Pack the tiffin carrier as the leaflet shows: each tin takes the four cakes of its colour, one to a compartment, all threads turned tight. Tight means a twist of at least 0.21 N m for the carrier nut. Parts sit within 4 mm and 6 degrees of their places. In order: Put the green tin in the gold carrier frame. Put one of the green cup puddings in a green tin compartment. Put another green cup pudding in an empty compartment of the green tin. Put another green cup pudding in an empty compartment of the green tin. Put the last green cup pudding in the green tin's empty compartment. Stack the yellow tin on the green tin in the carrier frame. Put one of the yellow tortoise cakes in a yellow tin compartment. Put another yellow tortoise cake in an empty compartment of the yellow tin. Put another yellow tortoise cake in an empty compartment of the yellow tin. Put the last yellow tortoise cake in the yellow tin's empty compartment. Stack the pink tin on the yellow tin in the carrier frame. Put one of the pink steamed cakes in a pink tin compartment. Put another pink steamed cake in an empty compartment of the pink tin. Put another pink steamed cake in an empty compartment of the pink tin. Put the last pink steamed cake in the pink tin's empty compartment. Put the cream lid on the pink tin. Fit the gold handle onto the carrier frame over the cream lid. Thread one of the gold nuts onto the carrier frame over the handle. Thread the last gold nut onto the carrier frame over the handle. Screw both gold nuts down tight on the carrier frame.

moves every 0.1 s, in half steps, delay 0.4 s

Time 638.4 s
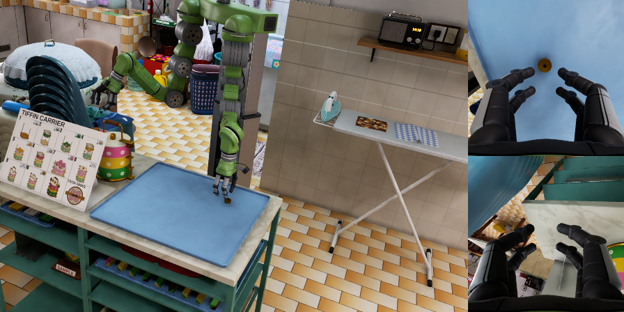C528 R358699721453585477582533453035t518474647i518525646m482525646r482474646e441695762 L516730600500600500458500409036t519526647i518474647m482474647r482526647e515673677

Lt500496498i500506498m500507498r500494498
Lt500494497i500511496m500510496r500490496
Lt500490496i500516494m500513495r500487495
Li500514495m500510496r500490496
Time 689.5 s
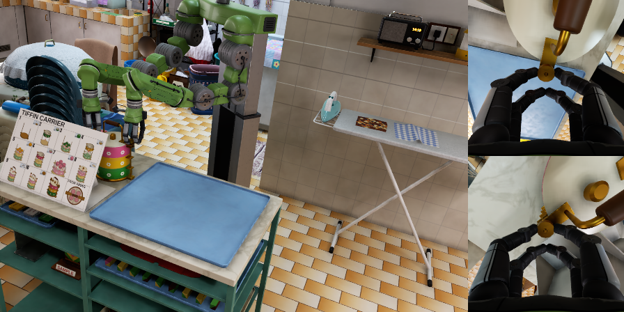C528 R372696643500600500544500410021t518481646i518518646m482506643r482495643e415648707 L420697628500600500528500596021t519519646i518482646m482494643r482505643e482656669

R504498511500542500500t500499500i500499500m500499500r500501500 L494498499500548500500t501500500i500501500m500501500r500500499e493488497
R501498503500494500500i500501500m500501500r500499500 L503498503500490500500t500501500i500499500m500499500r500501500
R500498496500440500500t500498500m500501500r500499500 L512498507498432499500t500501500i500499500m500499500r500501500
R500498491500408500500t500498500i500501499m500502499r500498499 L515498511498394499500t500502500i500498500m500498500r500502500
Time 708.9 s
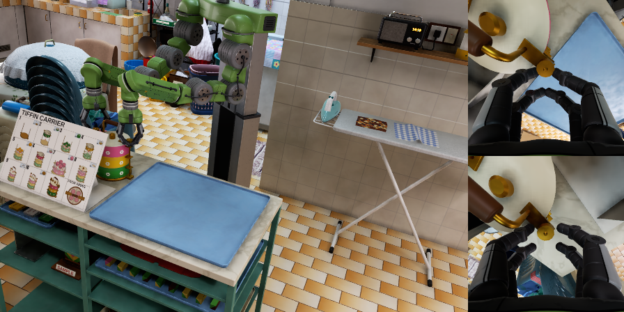C528 R374696650500600500409500458035t519474647i518525647m482525647r482475646e416655711 L417697623500600499597500526018t518516646i518482647m482494643r482505643e480650667

Lt500501500i500499500m500498500r500502500
Lt500501500i500499500m500497500r500502500
Lt500502500i500499500m500497500r500503500
Lt500503500i500498500m500497500
Lt500507500i500494500m500489502r500511502
Lt500512500i500488499m500483502r500518503
Lt500509500i500492499m500484502r500517503
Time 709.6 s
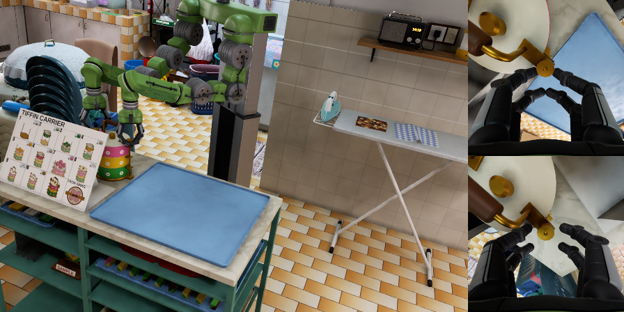C528 R374696650500600500409500458043t519471647i518530647m482529647r482470647e416655711 L417697623500600499597500526022t518517646i518480647m482491643r482508643e480650667

Li500496500m500489502r500512502
hold
hold
hold
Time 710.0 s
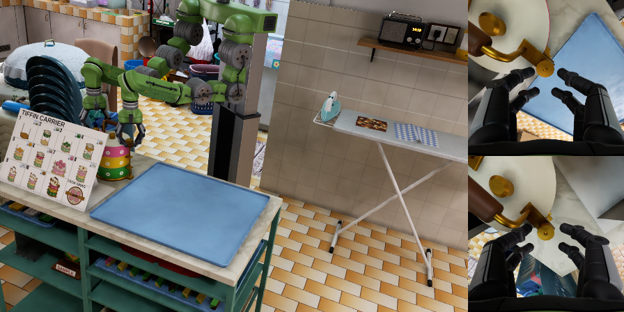C528 R374696650500600500409500458044t519470647i518530647m482530647r482470647e416655711 L417697623500600500597500526040t518527646i518472647m482478645r482521645e480650667

Lm500499500
Lt500500501r500501500
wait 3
R498498504500478500500i500499500m500499500r500501500 L504498511500476500500t500499500i500501500m500501500r500499500
R494498504500458500500t500503500i500497500m500497500r500503500 L508500517502450501500t500497500i500503500m500503500r500498500
R492498503500450500500t500504499i500495499m500495499r500505499 L509500519502438501500t500496499i500505499m500505499r500496499
R494498504498450499500t500510497i500487497m500487497r500513497 L506498516500434500500t500490497i500514496m500514497r500486497
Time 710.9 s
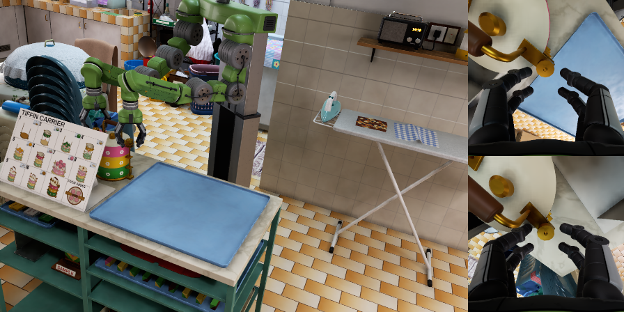C528 R374696650500600500409500458044t519470647i518530647m482530647r482470647e416655711 L417697623500600500597500526044t518530647i518470647m482470647r482530646e480650667

R495498502498450499500t500501500i500499500m500499500r500501500 L505498513500434500500t500498500i500503500m500502500r500497500
R495498502500450500500t500507499i500490498m500490498r500509498 L507500514500436500500t500493498i500509498m500509498r500492498
R496496498500450500500t500497501i500504501m500504501r500497501 L508500512500438500500t500503502i500496502m500496502r500504502
R499496497500454500500i500503501r500497501 L506500511500442500500t500503501
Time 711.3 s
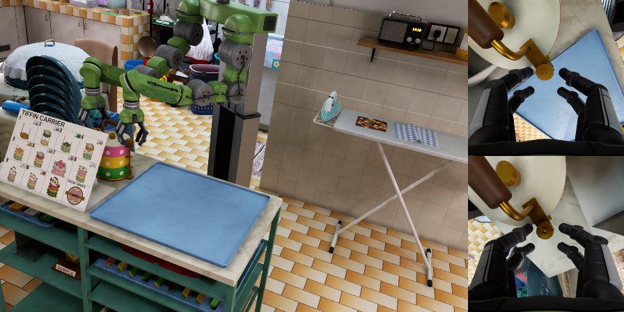C528 R373696650500600500422500437039t519473647i518528646m482527647r482472646e415654711 L418697626500600500585500553039t518527647i518472647m482473646r482528646e481652668

R501496498499470502500i500505502 L505498509501462498500i500496501e496502498
Ri500502501 Le496496498
Li500501500
Li500501500
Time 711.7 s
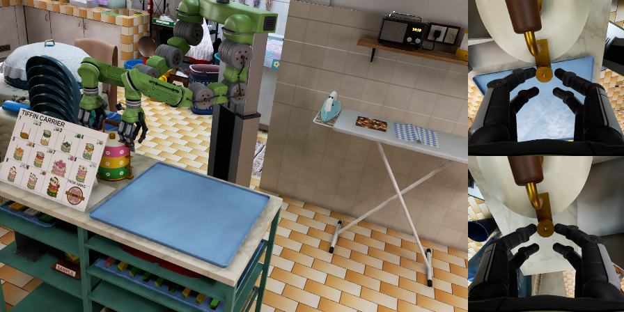C528 R371697649500600500451500413026t519478646i518521645m482519645r482480645e415653711 L419697628499600500551501586028t518521645i518477646m482480645r482520645e481656669

hold
hold
L501498498499498502500
L500498496t500497500i500503500m500504500r500497500
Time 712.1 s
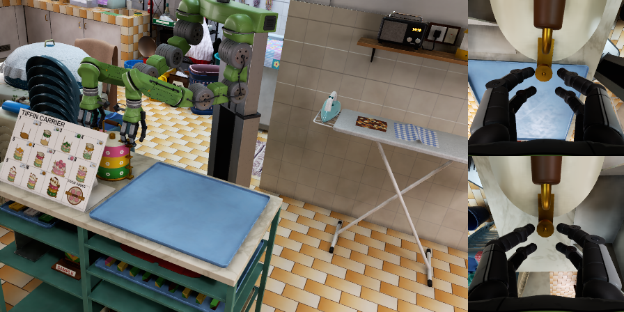C528 R371696648500600500463500407034t519475646i518525647m482525646r482475646e415652710 L419697629500600500536500593035t518525647i518474647m482476647r482525647e481656669

L502498496500498500500t500492500i500509500m500509500r500491500
Rt500502500i500497499m500498500r500502500 Lt500493500i500506500m500505500r500494500
Rt500508500i500494499m500493500r500507500 L502498501500500500500t500492498i500513496m500512496r500488496
Rt500510500i500495500m500491500r500509500 Lt500483492i500526488m500525488r500476488
Rt500504500i500496500m500496500r500504500 Lt500473486i500538478m500535479r500466480
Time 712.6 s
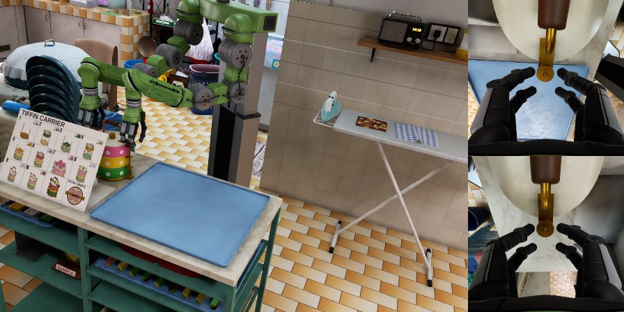C528 R371696648500600500462500407034t519475646i518525647m482525646r482475646e415652710 L419697628499600500535500594033t518524647i518475647m482476647r482524647e481656669

Rt500498499i500496500m500496500r500504500 Lt500473486i500538478
Rt500507498i500492498m500493498r500507498 Lt500471485i500540477m500525484r500475485
Rt500519492i500477490m500478490r500522490 L499496502500504500500m500525485
Rt500524490i500472486m500474486r500526486 L500496500500518500500
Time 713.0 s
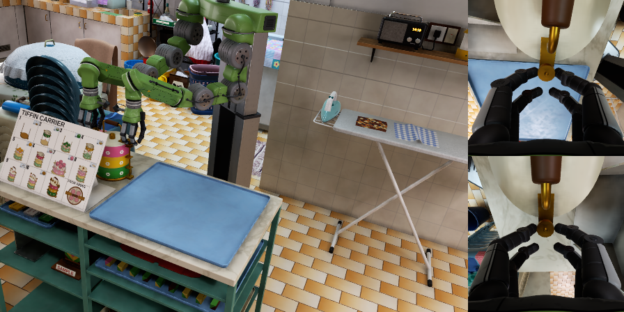C528 R371696649500600500462500407025t519480647i518521646m482519646r482481646e415652710 L419697628500600500535500594022t518519646i518481646m482492643r482508642e481656669

Rt500525488i500469484m500478487r500522487 L499496497499532502500
Rt500526487i500467482m500480488r500521488 L497498497499538502500
Rt500528486i500464480m500477486r500523486 L497498497500538500500
L501498494500538500500
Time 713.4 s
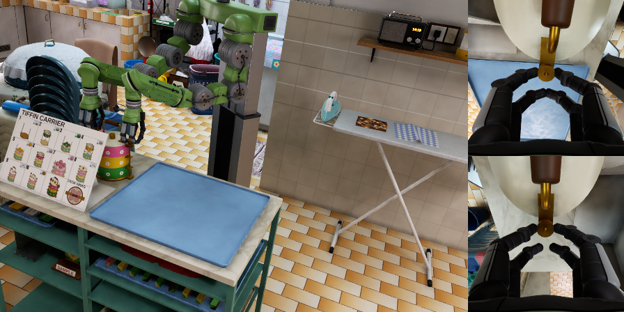C528 R371696649500600500462500407022t519481647i518519646m482509643r482491643e415652710 L419697628500600500535500594020t519518646i518482646m482495641r482505641e481656669

Re498498499 L503498493500538500500e497484497
R501498503500502500500t500527487m500478487 L506498492498538499500
L504498491498538499500
Ri500465480r500522487 L504498491500538500500
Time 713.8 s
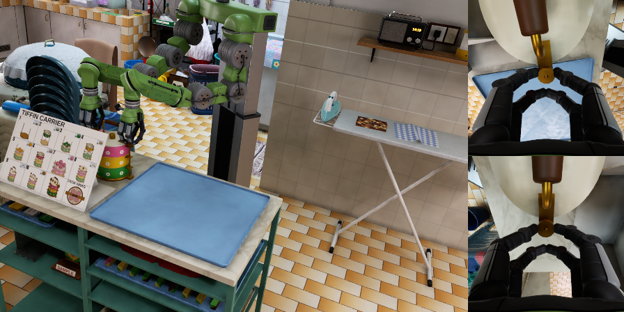C528 R371697649500600500463500407020t519482646i518518646m482505641r482495641e415652710 L417697627500600501557500582017t520517646i518483646m482495641r482505641e480655668

L505498489500536500500t497474486i501538478m500525484
Rt500527487i500467482r500521487 L510500487498522499500t498483491i500531481
Rt500525488i500469484m500477487r500523487 Lt499490496i500528483m500525485r500475486
Rt501514494i500485494m500480490r500519490 L509504495t500492497i500525486m500523487r500477488
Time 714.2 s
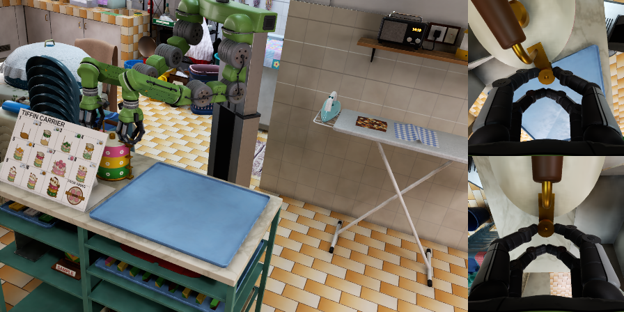C528 R371697649500600500463500407020t518482646i518518646m482505641r482495641e415652710 L416697627500600501577500563017t521516645i518484646m482495641r482505641e480652668

Rt501510497i500490497m500485494r500515494 L511504496t499512506i500497502m500494504r500506504
Rt501507498i500494499m500490496r500510496 Lt499504503i500508497m500506498r500495499
Rt501504499i500498500m500495498r500506498 L511506496500500500500t499496499i500519491m500516492r500484492
Rt501503499i500501501m500496499r500504499 Lt499497500i500516493m500514493r500486494
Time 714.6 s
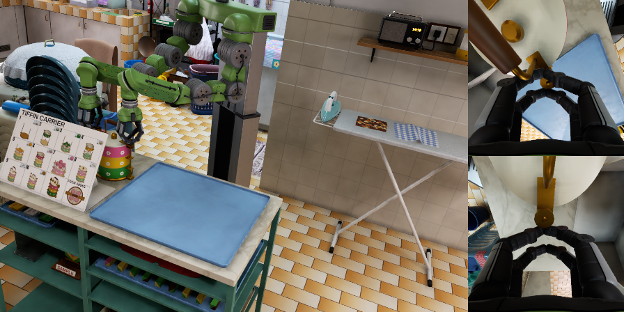C528 R369696650500600500462500407000t518493642i518503639m482505641r482495641e414652711 L416696626500600500587500549000t519502639i518493643m482496642r482505641e479651667

R516502494t501502500i500503502m500499500r500501500 Lt499500501i500512495m500510496r500491496
Rt501500500i500505503m500501501r500500501 L506500496500500500500t499503502i500508497m500506498r500495498
Lt499502502
Li500507497m500505498
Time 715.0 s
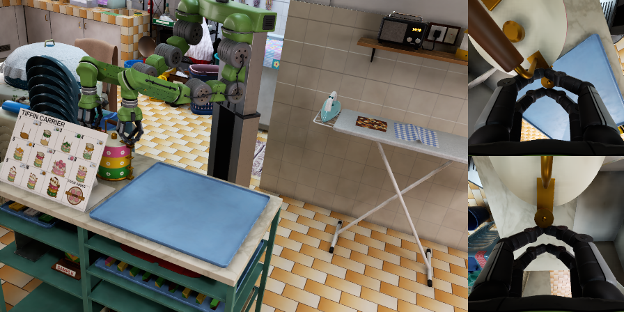C528 R369696650499600500462499407000t518492644i518504642m482506643r482494643e414652710 L416696627500600500587500549000t519503641i518493644m482495643r482506643e479651667

Rm500499500
L507498499500500500500
hold
L506500496
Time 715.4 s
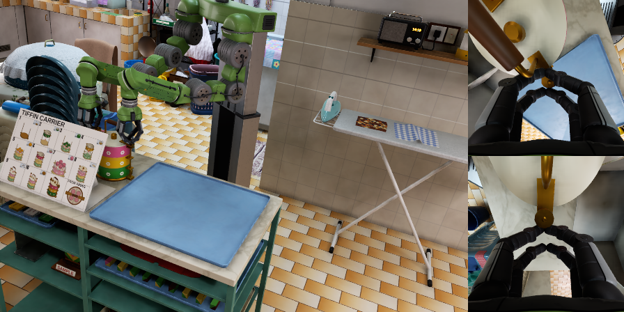C528 R369696650499600500462500408000t518490645i518505643m482507644r482493645e414652710 L415695627499600500587500549000t519504642i518493645m482494644r482506644e479651667

hold
Lm500505498r500495498
Rt500503499i500502501m500498499r500502499 Li500506497m500504498
L505498498
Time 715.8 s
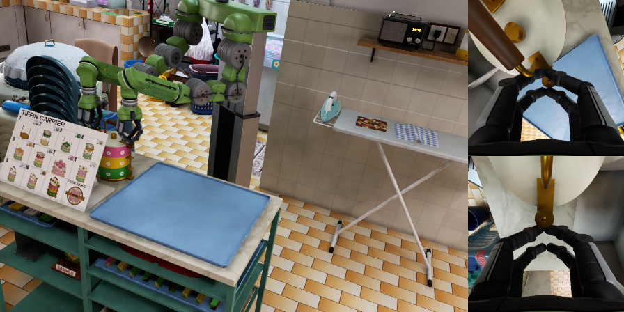C528 R369696650499600500462500408000t518490645i518505643m482508645r482493645e414652710 L415695627499600500587501549000t519505643i518493645m482494644r482506644e479651667

hold
hold
hold
Lr500496498
Rt500501500i500503502m500499500r500501500 L508500497t500501501i500504498m500502499r500497499
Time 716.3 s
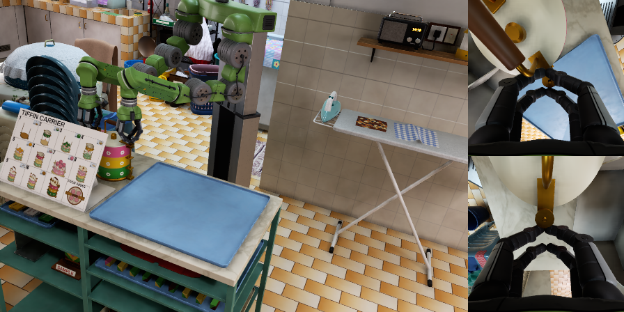C528 R369696650499600500462500408000t518490645i518505643m482507644r482493645e414652710 L415695627499600500587500549000t519506643i518493645m482494644r482506644e479651667

Rt500498501i500507503m500504501r500496501 Lt500506502i500498500m500496501r500503501
Rt500495501i500510503m500508502r500492502 Lt499510503i500492501m500491502r500509502
Rt501494501m500508502r500492502 Lt499510503i500491502m500490502r500510502
Ri500511503r500494501 Lt499510503
Rt500499500i500510503m500502500r500498500 Li500497501m500497501
Rt500498500i500512503m500503500r500497500 L510506498t499508501i500497500m500497500r500503500
R519500495t500498500i500510502r500497500 L515510496t499505501m500498500r500502501
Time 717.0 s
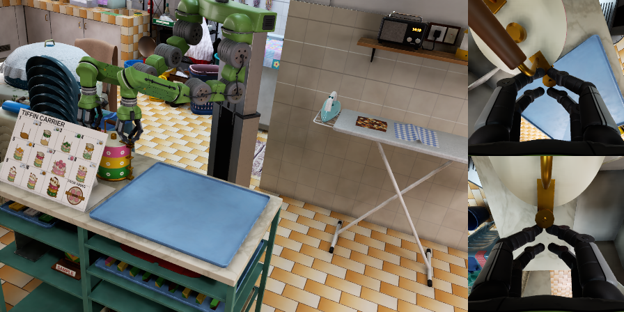C528 R369696650499600500462500408005t518487646i518508644m482512646r482488646e414652710 L415694627499600500587501549005t519510644i518489645m482488645r482512645e479651667

L515510496500500500500
Li500498500m500498500r500502500
Rt500498500i500504500m500503500r500498500 Lt501498499i500498500
Rt500499500i500501500m500501500r500499500 Lt501497499r500501500
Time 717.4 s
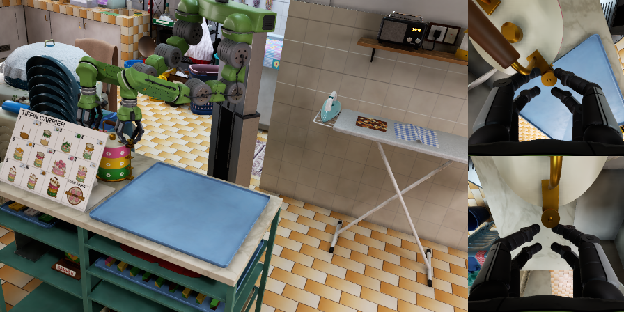C528 R369696650499600500461500408019t518483647i518519647m482516646r482484646e414652710 L415695626499600500587500549022t518521647i518483647m482483646r482517646e479651667

Rt500496500i500503500m500504500r500496500 L505498498t501500499i500497500m500497500r500503500
Ri500502500
Ri500501500
hold
Rt500497500i500498499m500503500r500497500 Lt500503500i500497500m500497500r500503500
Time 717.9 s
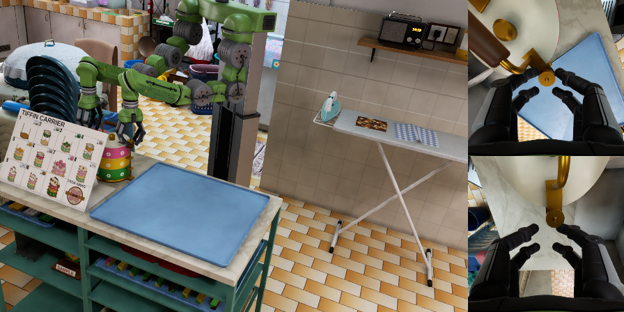C528 R369696650499600500461500408027t519481647i518525647m482519647r482481647e414652711 L416697626500600500587500549024t518521647i518480647m482481646r482519646e480652667

Ri500495498
Ri500493498r500498500
R504500506t500499500r500499500
Rt500498500i500493498m500503500r500497500 Lt500502500i500497500m500497500r500503500
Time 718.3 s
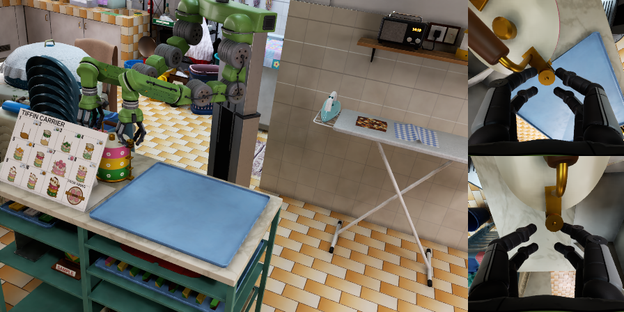C528 R371696648500600500461500408037t519478647i518531648m482522647r482478647e414652710 L417697625500600500587500549028t519522646i518478647m482478646r482522646e480652667

Rt500498500
Ri500491498m500502500r500498500
Rt500499500i500491498
Rt500499500m500501500r500499500 Lt500502500i500499500m500499500r500501500
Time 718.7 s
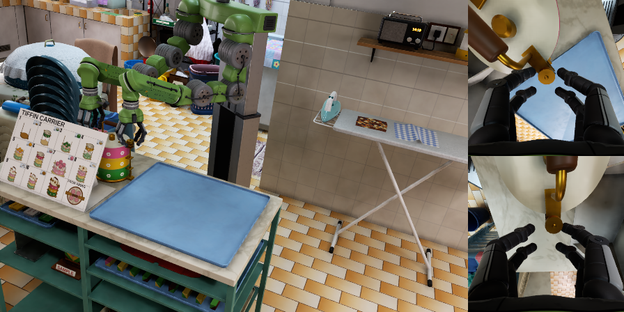C528 R371696648500600500462500408040t519475647i518532647m482525647r482475647e415652710 L417697625500600501587500549033t519525647i518476647m482476646r482524646e480652667

Rt500499500i500490498
R504498506 Lt500501500
Ri500489497
Ri500488497
Ri500488497
Ri500487497
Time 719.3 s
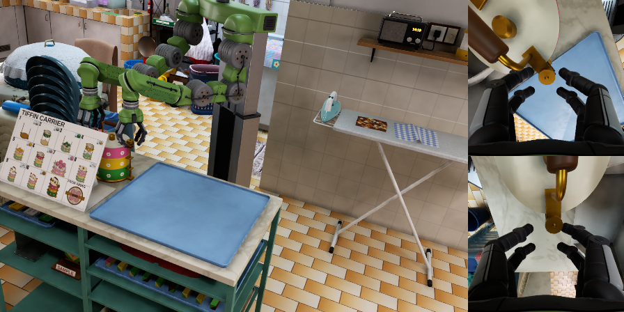C528 R371696648500600500462500408043t519472647i518531647m482528647r482472647e415652710 L417697625500600501587500549040t519528647i518472647m482472647r482528647e480652667

hold
Ri500487497
R504498502500492500500i500486497 L503498503500496500500
R503500493500484500500 L506498501500488500500
R504500486500468500500i500486497 L509498500500476500500
R504498482499450497500t500501500i500490498m500499500r500501500 L511498500500466500500i500501500
R504498482500432500500i500495499 L512498503500454500500t500499500m500501500r500499500
R503498484500420500500 L511500505498446499500
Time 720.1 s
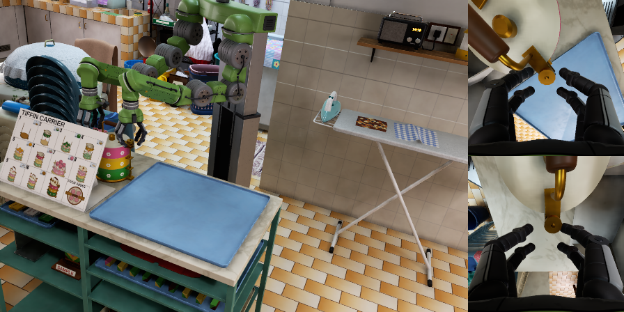C528 R371696648499600500465500406041t519472647i518529647m482528647r482472647e414652710 L417697625500600501586500551040t519528647i518472647m482472647r482528647e480652667

R504500486500416500500t500502499i500499500m500497499r500503499 L508500508500442500500t500499500i500502500m500502500r500498500
R504498491498420499500t500506498i500495499m500491498r500508498 L504500511500444500500t500493498i500511497m500510497r500490497
R505500493498432499500t500510497i500490497m500486496r500513496 L505500509501452498500t500498500i500502500m500502500r500498500
R505498498500450500500t500499501i500503502m500501501r500499501 L503498508501464498500t500494499i500508498m500508498r500492498
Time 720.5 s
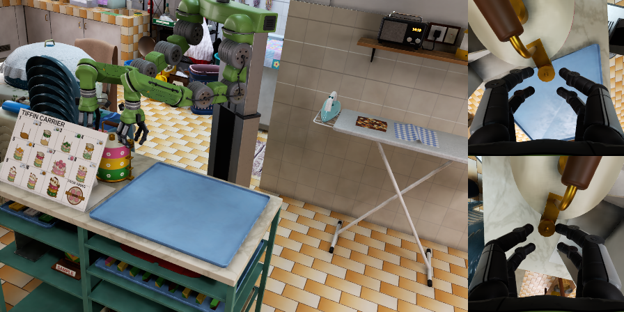C528 R371696643500600500504501400033t519473647i518522645m482527647r482473647e414646707 L419697625499600500568500573039t519528647i518473647m482473647r482527647e481654667

R504498502499470502500i500507502 L502498505500480500500t500502501i500496501m500497501r500503501
R503498503t500495502i500508502 L502498505499492502500
Ri500504501
R503496503500500500500t499500500i500501500
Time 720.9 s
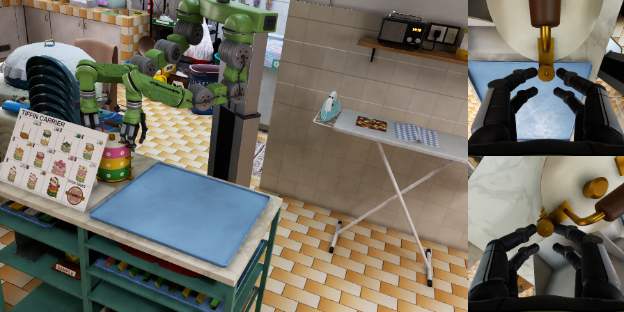C528 R371697640500600500555500416023t519480645i518519645m482517644r482482644e414642705 L420697626500600500536500593030t519524646i518478646m482478645r482522646e481657668

Rt500501500
hold
Ri500499500
hold
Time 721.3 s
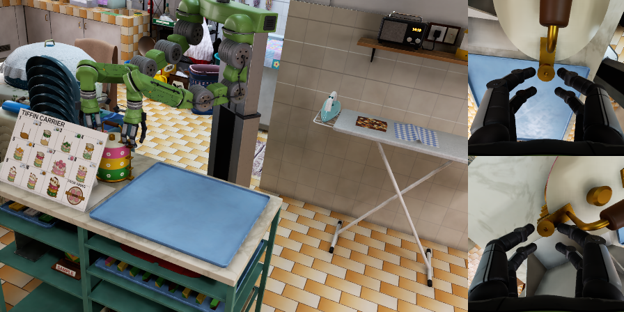C528 R372696640500600500562500422036t519474647i518526647m482524647r482475647e414642705 L420697627499600500530500596034t519525647i518475646m482476646r482524646e482658668

Rt500501500m500499500r500501500
R502498505t500506500i500494500m500495500r500505500 L501496503499500497500
R502498505498500499500 L501496503499498497500
R502498505t500506500i500494500m500495500r500505500 L501496503t500494500i500506500m500505500r500495500
Rt500501500i500494500m500495500r500505500 L501498503500500500500t500488500i500511500m500510500r500489500
Rt500502500i500498500m500498500r500502500 Lt500494500i500505500m500505500r500495500
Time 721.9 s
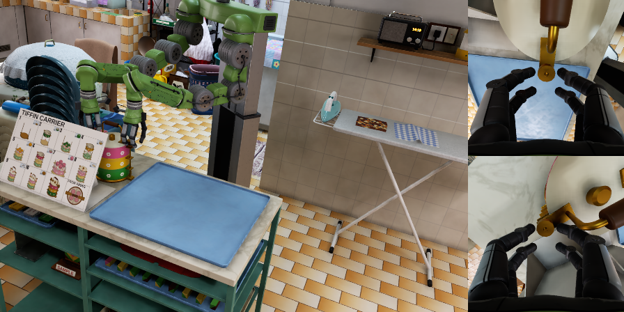C528 R372696640500600500562500422033t519476647i518525647m482524647r482475647e414642705 L420697627499600500530500595034t519525647i518475646m482476646r482524646e482658668

Rt500513495i500482493m500484494r500516494 Lt500493497i500511496m500510497r500490497
Rt500523489i500469484m500472485r500528485 Lt500483491i500526487m500522489r500478489
Rt500526487i500465481m500470483r500529483 L501498503t500473486i500538478m500533480r500467480
Rt500523489i500469484m500483491r500516491 L501496503500502500500t499473486m500526484r500474484
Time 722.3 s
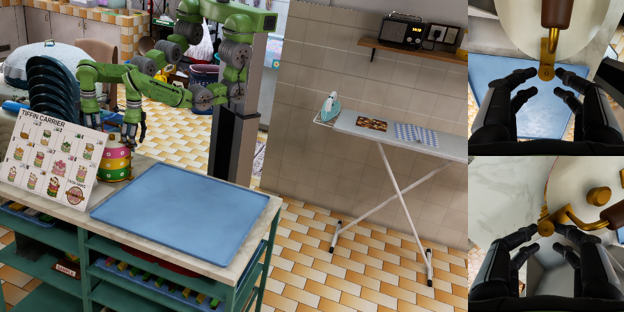C528 R372696640500600500562500422023t519481647i518520647m482518647r482481647e414642705 L420697627501600500529500596025t519520647i518479647m482480646r482520646e481657668

Rt500521491i500471486m500486493r500514494 Lt499471485i500539478m500524486r500476486
Rt500520491i500472486m500487493r500513494 L502496501500510500500t499472486
Rt500519492i500473487m500488494r500512494 L500496500500522500500
Ri500474488m500489494r500511494e498496499 L499496497499532502500e497486497
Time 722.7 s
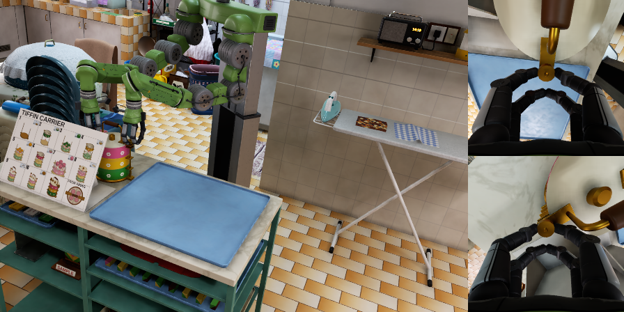C528 R372697640500600500562500422019t519483646i518518646m482505641r482495641e414643705 L420697627501600500529500596021t519518646i518482646m482495640r482505640e481657668

Rt500518492m500490495r500510495 L499496497499536502500
Rt500517493i500475489 L502496496498534499500
Ri500475489r500509495 L505498493498534499500
Rm500491495 L507498494500526500500
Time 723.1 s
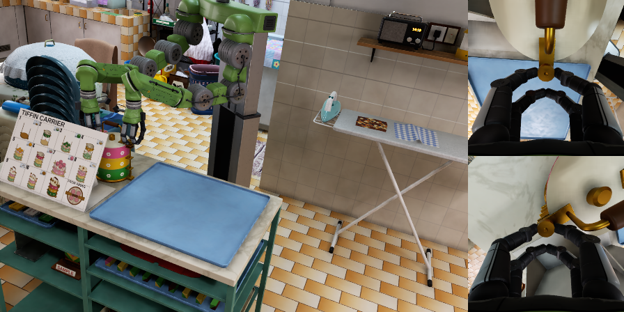C528 R372697640500600500562500422020t519483646i518518646m482505642r482494642e414643705 L420697626501600500536499593021t519518646i518481646m482495641r482505641e481656668

Ri500476489
L509498495
hold
Ri500474488m500490495r500510495
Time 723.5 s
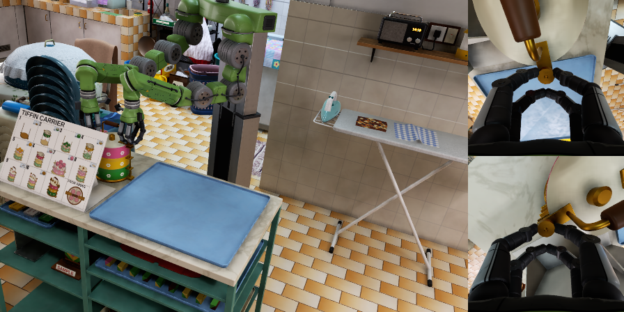C528 R372697640500600499562499422020t519483646i518519647m482505642r482494642e414643705 L418697626501600500559500581017t519517646i518483645m482495641r482505641e480654668

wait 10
L504498500500500500500
hold
hold
Li501538478
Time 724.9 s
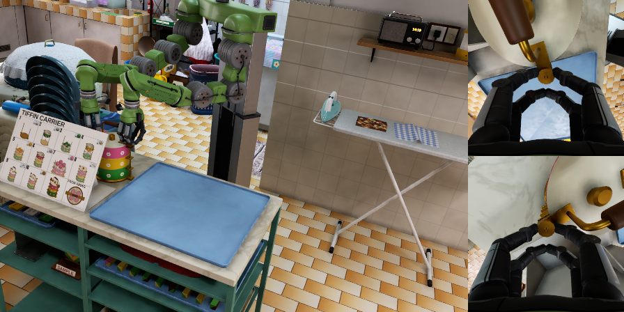C528 R371697640500600499562499422020t519483646i518519647m482506642r482494642e414643705 L418697626500600500562500578017t520516645i518483645m482495641r482505641e480654668

Lt499476488i501536479m500523486r500477486
Lt499488495i500519492m500511494r500489494
Lt500501500i500500501m500499500r500501500
Li500499500m500497500r500502500
Lt500501500i500499500m500497500r500503500
Lt500501499i500499499m500497500r500503500
Lt500502499i500498499m500497500r500503500
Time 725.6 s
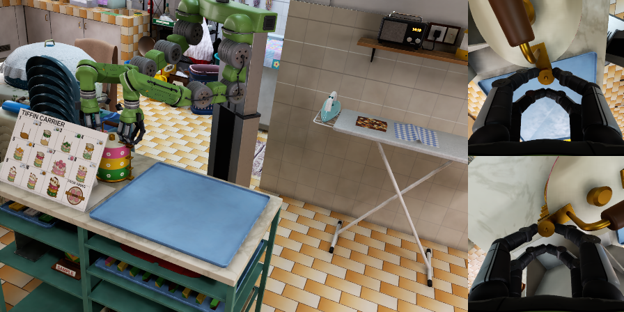C528 R371697640500600499562499422020t519483646i518519647m482506642r482494642e414643705 L418696626500600500562500578017t519516646i518483646m482494641r482505641e480654668

Lt499506500i500494500m500489503r500512503
Lt499507501m500487504r500513504
Lt499505501i500497501m500488504r500512504
Lt499501500r500507502
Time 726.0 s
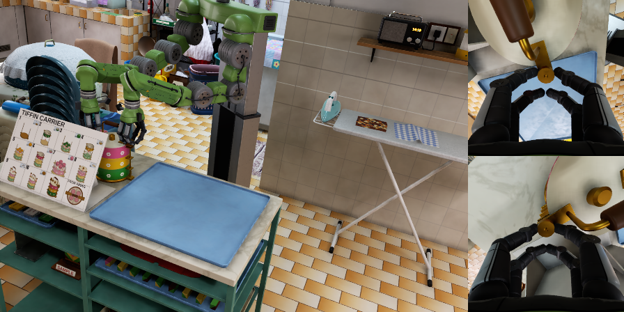C528 R372697640500600500562500422020t519483647i518518646m482506642r482494642e414643705 L418696626500600500563500578024t520520646i518480646m482491641r482509642e480654668

Lt500499500
hold
hold
L504498500500504500500m500499501r500501501
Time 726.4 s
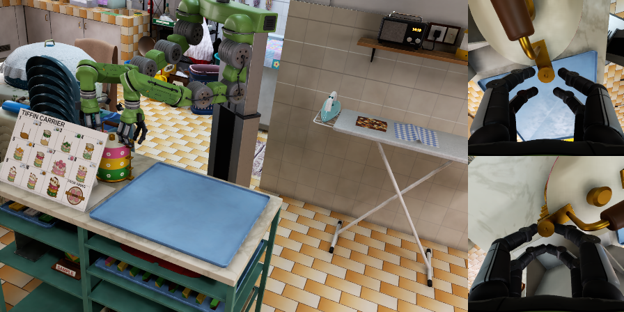C528 R372697640500600500562500422020t519482647i518518646m482506642r482494642e414643705 L418697626501600500562499578035t519526646i518475646m482478646r482522646e480654667

L505498498498510499500
L505498498498512499500
L502498501499508502500t500498500i500503500m500503500r500497500
L502498501499504502500t500493501i500505500m500506500r500494500
L501500503500502500500t500490501i500505500
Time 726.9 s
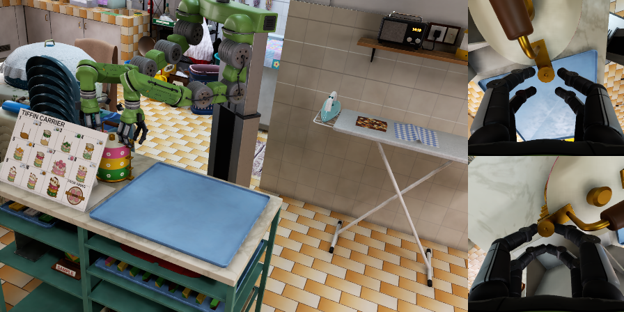C528 R372697640500600500562500422020t519482647i518518646m482506642r482494642e414643705 L419696625501600500564499577034t519525646i518475647m482475647r482525647e480654667

Ri501475489r500509496 Lt500495500i500505500m500506500r500494500
Rt500520491i501471486m500486493r500514493 L501498503500502500500t500500499i500505500m500505500r500495500
R503498503501502498500t500527486i501462478m500477486r500523486 Lt500492497i500508497m500508497r500492497
Rt500528485i501460476m500476485r500524485 Lt500482493i500521491m500519491r500480491
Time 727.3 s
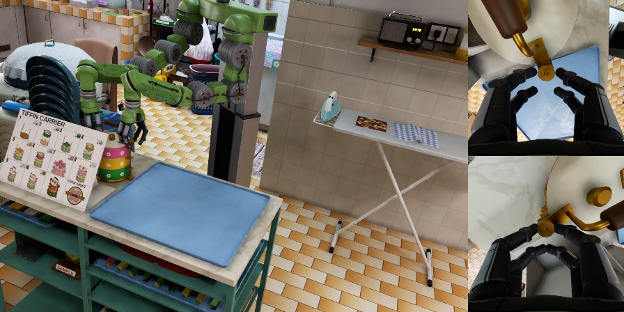C528 R372697640500600500562500422020t519482647i518518646m482506642r482494642e414643705 L419696625500600499568500573026t519521647i518478647m482479647r482521647e481654668

Rt500530484i501459475m500475484r500525484 Lt500474488i500532483m500529484r500471484
Lt500474488i500532483m500523487
Lt500477489i500530485m500516491r500484491
R502496505500504500500 Lt500479491i500528487m500514493r500486493
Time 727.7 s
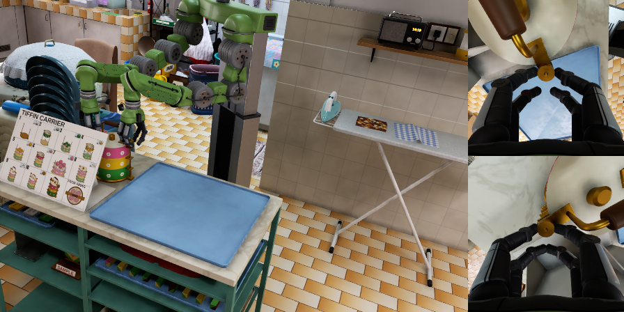C528 R372697640501600500562500421019t519483646i518518646m482505641r482495641e414642705 L419697625500600500569500573022t519519647i518481647m482487645r482513645e481653667

R501496507500516500500 Lt500480491i500526488m500512494r500488494
R501496507499528502500 Lt500481492i500525489m500511495r500489495
R500496509499534502500 Lt500482492i500524489m500510495r500490495
R500496509500536500500 Lt500482493i500523490
R500498509500536500500 Lt500483493m500509496r500491496
